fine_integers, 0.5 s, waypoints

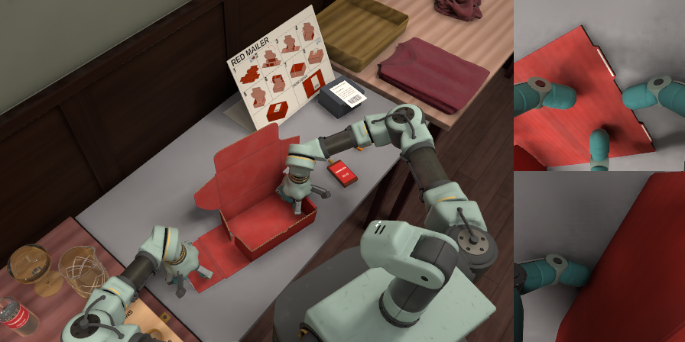R 499 -159 0, 0 1 -100, 0 100 1, 12, tips 0 -17 132, 8 6 130, -13 8 130. L 469 212 6, 1 -23 -97, -4 97 -23, 43, tips 0 30 132, 26 -15 132, -26 -15 133. Base. Camera -65 337 1185, 50 -32 -81, -54 -84 0
49881,-15882,-16,-72,31380,156,1213,0,-1717,13250,813,606,13030,-1281,756,13040,46854,21249,581,-692,31132,-3559,4333,0,2965,13211,2565,-1467,13242,-2587,-1477,13262,0,0,0

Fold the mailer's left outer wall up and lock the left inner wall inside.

49835,-16103,-583,-46,31419,98,1415,0,-1633,13239,949,567,13238,-1464,797,13255,46971,19897,3775,-689,31139,-3593,4415,0,2961,13245,2571,-1481,13234,-2592,-1491,13254,-2,3,2
